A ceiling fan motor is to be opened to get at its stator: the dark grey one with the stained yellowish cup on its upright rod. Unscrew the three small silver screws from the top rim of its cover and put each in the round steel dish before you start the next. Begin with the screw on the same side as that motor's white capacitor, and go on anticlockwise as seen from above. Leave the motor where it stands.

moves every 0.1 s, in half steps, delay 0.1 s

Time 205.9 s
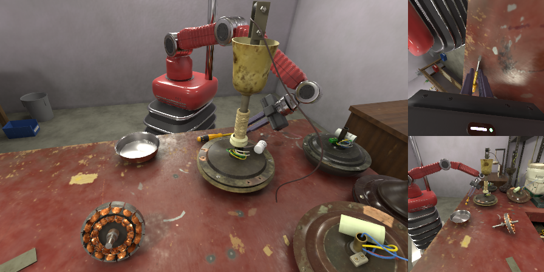C535 R542616429433571522528552419014

R522440490500504490500
R508444489501506482500
R492460490501506472500
R479480494501508468500
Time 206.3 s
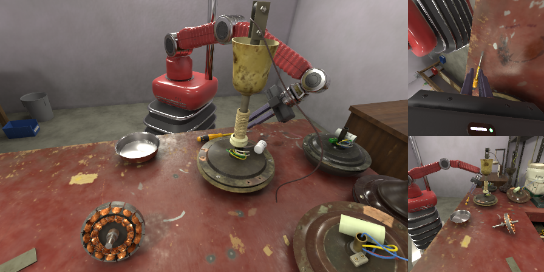C535 R545605427441577524530550419015

R470488495500510464500
R470490495500512464500
R472488495500510464500
R472488495500510464500
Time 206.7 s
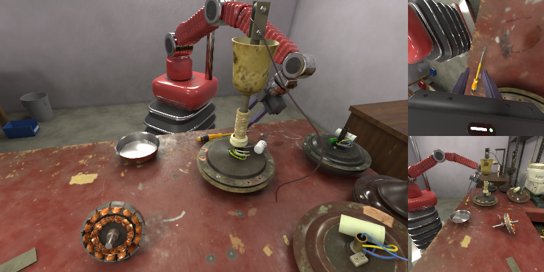C535 R540603426460587527536543417040

R472488495500510464500
R472486495500510464500
R472488495500510465500
R473488493500510465500
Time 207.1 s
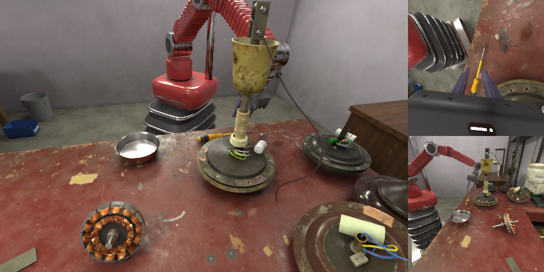C535 R535601425485594530540533414040

R473494493502510464500
R473498493502510464500
R471502493500510464500
R473502493500508464500
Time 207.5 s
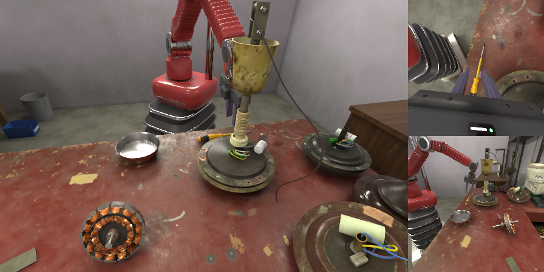C535 R529600424511595531541524412040

R471502493500508464500
R473504493502510466500
R471502491502510466500
R473500491502510464500
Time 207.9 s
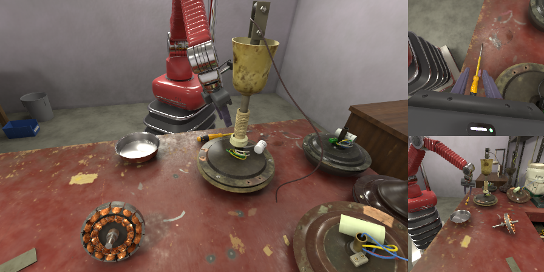C535 R522602422539587529539513409040

R471500493500510464500
R471502493500510465500
R473506493499508469500
R477514492500508474500
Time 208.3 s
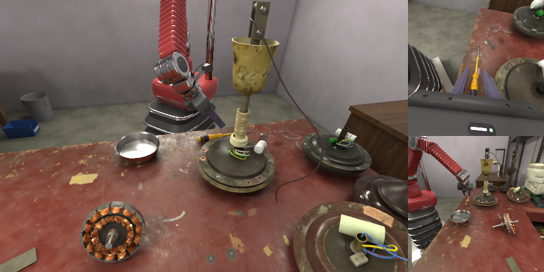C535 R517602421559576526536505407040

R487528496501504482500
R492536499
R498526502500500498500
hold
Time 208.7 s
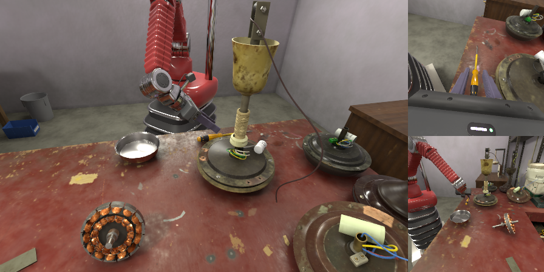C535 R514608420570567525533500406040

hold
hold
hold
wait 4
R500510498
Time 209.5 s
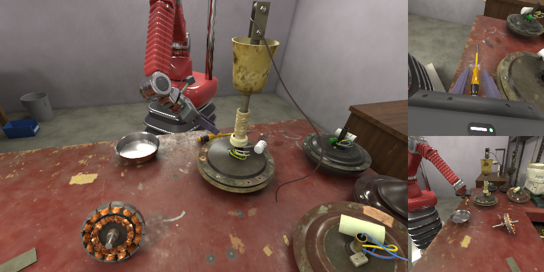C535 R514609420570567525533500406040

R499522496500498500500
R497530495500496500500
R496530497500496500500
R498528500
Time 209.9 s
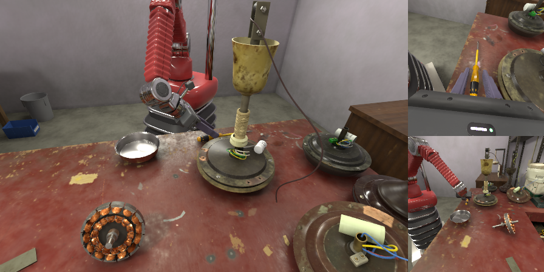C535 R513615419569567526535501406040

R500522500
R500512500
hold
hold
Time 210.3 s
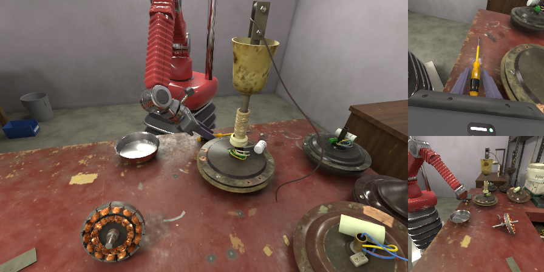C535 R513618419569567526535501406040

R500498500498500500460
hold
R500498500500500500500
hold
hold
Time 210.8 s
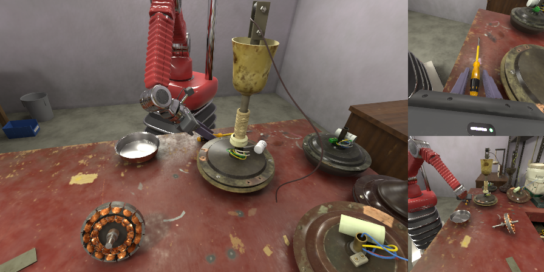C535 R513618419569567526535500406034

hold
hold
hold
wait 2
R502470502
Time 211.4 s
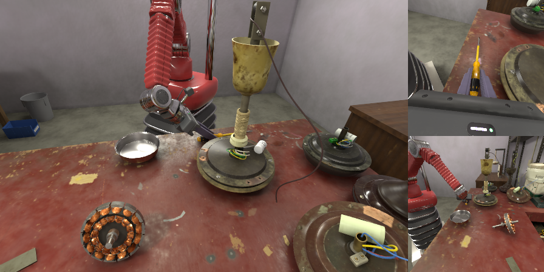C535 R513618419569567526535500406023

R502442502498496502500
R505422507491488503500
R510424512487480504500
R513430517481476507500
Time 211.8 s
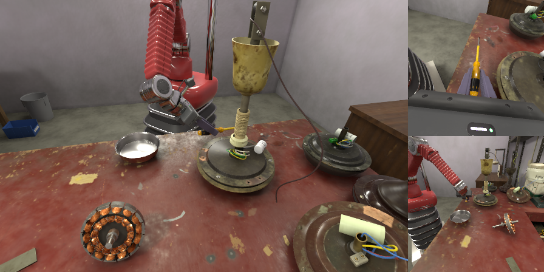C535 R514607420567569527540497408023

R515438519478472508500
R517442519478470508500
R517442519480470509500
R519444520480470509500
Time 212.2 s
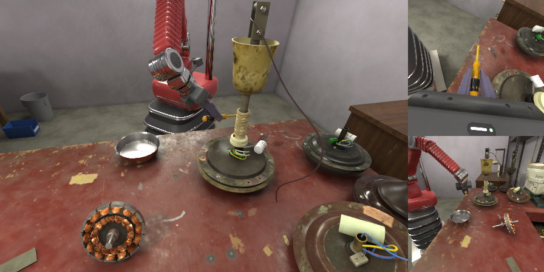C535 R517595423557577528557487419023

R521444520480470509500
R525446521480470511500
R527446519480470511500
R531448518482470511500
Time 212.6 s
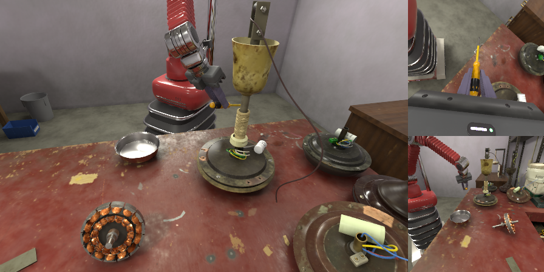C535 R521584427545585528574481435023

R536450516482470511500
R544452514482470513500
R549456510480472513500
R554460505480472513500
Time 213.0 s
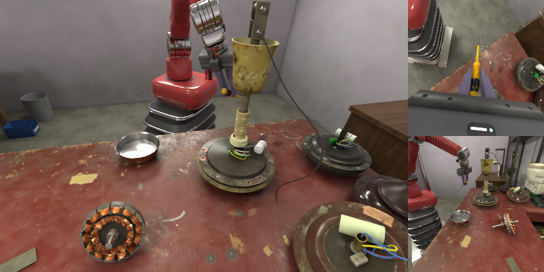C535 R529574430532592524588481455023

R557462500480472513500
R562468492480472513500
R565472487478472510500
R567476479478472508500
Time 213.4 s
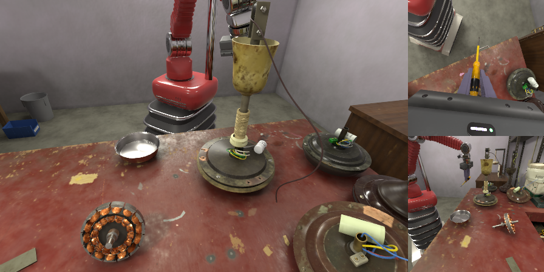C535 R541567429519597515596485476023

R564478472479472506500
R561484466479470506500
R559484462477470506500
R556488457477470506500
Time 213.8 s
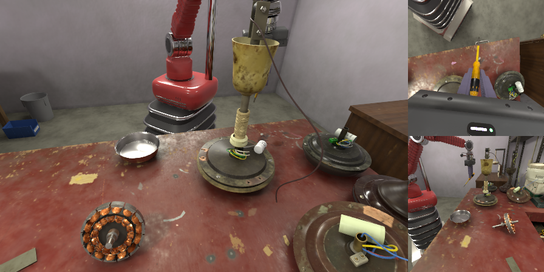C535 R554564423512599504599488499023

R551488454479470504500
R547490451479470504500
R543490449479470504500
R539490448479468506500
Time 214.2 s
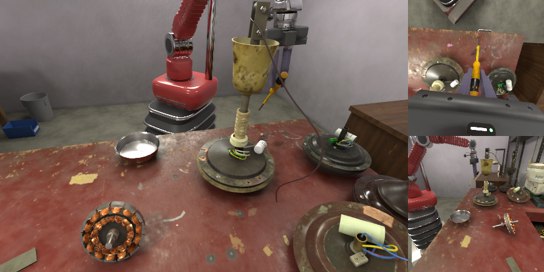C535 R564562413508599491597494522023

R536492445481468507500
R533492447481470507500
R532492447480470509500
R528490446478470508500
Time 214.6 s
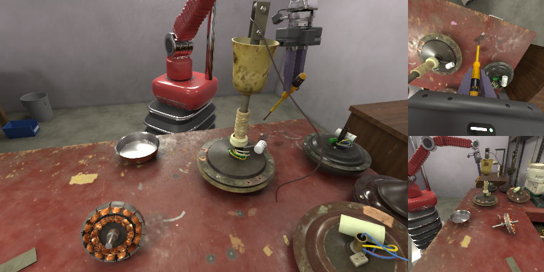C535 R572561402506598479590503543023

R524490443480468511500
R522490445480468511500
R522492445482470511500
R519490447480470511500
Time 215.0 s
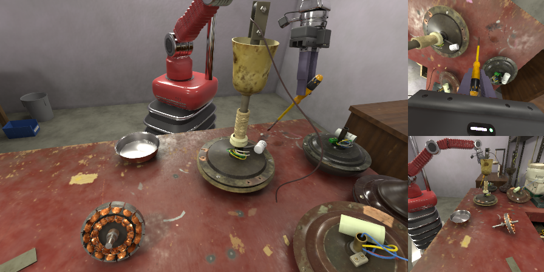C535 R576559391505594468578517560023

R517494446482472513500
R511498445484474511500
R506510444486478510500
R497520449
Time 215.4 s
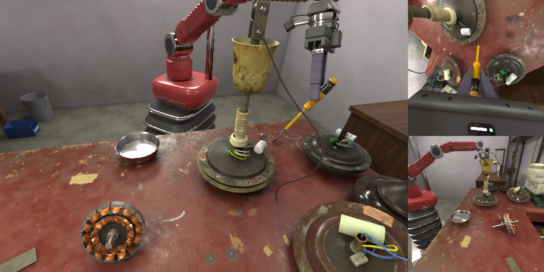C535 R579559380504591458563530571023

R493526460495494503500
R492518474
R497504491498500500500
R500498500
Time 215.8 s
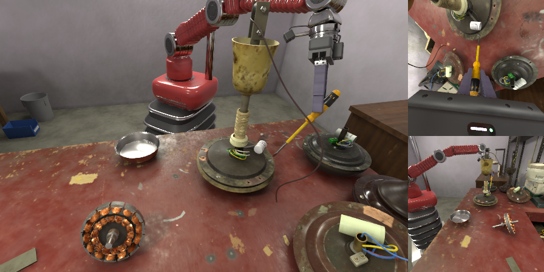C535 R578564373504589456559534573023

hold
hold
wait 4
R493500495
R485504491
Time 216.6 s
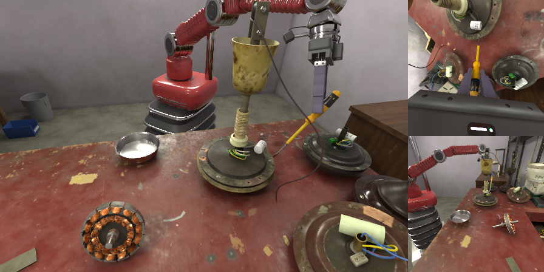C535 R578564373504589455559534573023

R487504492
R496500497
R500500500
hold
